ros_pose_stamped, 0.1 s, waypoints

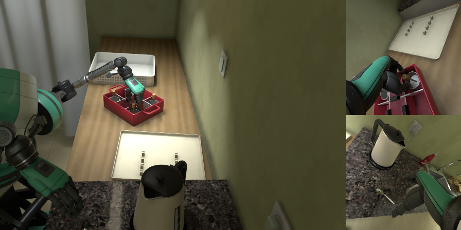R 500 -238 310, 0 0 -100, 100 0 0, 96, tips 15 -12 123, 21 106 124, 4 106 125, -13 107 122, -28 104 102. L 383 555 102, 1 0 -100, -94 34 -1, 19, tips 16 -23 124, 15 -70 126, 6 -44 71, -10 -41 63, -21 -39 56. Base. Camera 880 -678 960, -19 80 -56, 96 28 8
right_pose: {position: {x: 0.5001, y: -0.2383, z: 0.3101}, orientation: {x: -0.708, y: -0.707, z: 0.003, w: 0.000}}
right_gripper: {position: 0.0960}
right_thumb: {thumb_x: 0.0149, thumb_y: -0.0120, thumb_z: 0.1231}
right_index: {index_x: 0.0211, index_y: 0.1057, index_z: 0.1242}
right_middle: {middle_x: 0.0039, middle_y: 0.1063, middle_z: 0.1253}
right_ring: {ring_x: -0.0125, ring_y: 0.1067, ring_z: 0.1216}
right_little: {little_x: -0.0282, little_y: 0.1044, little_z: 0.1022}
left_pose: {position: {x: 0.3833, y: 0.5552, z: 0.1020}, orientation: {x: -0.577, y: 0.817, z: -0.004, w: 0.003}}
left_gripper: {position: 0.0189}
left_thumb: {thumb_x: 0.0155, thumb_y: -0.0233, thumb_z: 0.1244}
left_index: {index_x: 0.0149, index_y: -0.0703, index_z: 0.1258}
left_middle: {middle_x: 0.0062, middle_y: -0.0440, middle_z: 0.0707}
left_ring: {ring_x: -0.0097, ring_y: -0.0406, ring_z: 0.0634}
left_little: {little_x: -0.0212, little_y: -0.0385, little_z: 0.0564}
base: {forward: 0.0000, left: 0.0000, turn_left: 0.000}

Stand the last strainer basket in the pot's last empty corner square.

right_pose: {position: {x: 0.5004, y: -0.2383, z: 0.3099}, orientation: {x: -0.707, y: -0.707, z: 0.000, w: 0.000}}
left_pose: {position: {x: 0.3788, y: 0.5588, z: 0.1543}, orientation: {x: -0.577, y: 0.817, z: 0.000, w: 0.004}}
left_gripper: {position: 0.0346}
left_thumb: {thumb_x: 0.0150, thumb_y: -0.0099, thumb_z: 0.1244}
left_index: {index_x: 0.0149, index_y: -0.0837, index_z: 0.1258}
left_middle: {middle_x: 0.0063, middle_y: -0.0439, middle_z: 0.0735}
left_ring: {ring_x: -0.0097, ring_y: -0.0404, ring_z: 0.0660}
left_little: {little_x: -0.0210, little_y: -0.0393, little_z: 0.0591}
base: {forward: 0.0003, left: -0.0003, turn_left: 0.000}
